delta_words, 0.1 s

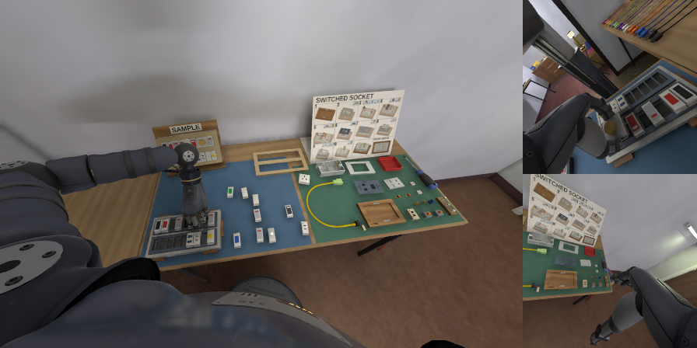R 528 305 122, 0 100 0, 46 0 89, 96, tips 15 -12 123, 21 106 124, 4 106 125, -13 107 122, -28 104 102. L -224 577 252, 0 100 0, -14 0 99, 41, tips 15 -18 124, 24 -74 125, 6 -74 125, -10 -42 58, -22 -41 52. Base. Camera 657, 0 80 60, 100 0 0

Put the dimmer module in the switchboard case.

R right 0 L down 5 tipnear 1 ccw 1 close 15t500493499i500504499m500503499r500500500l500500500 B500500500
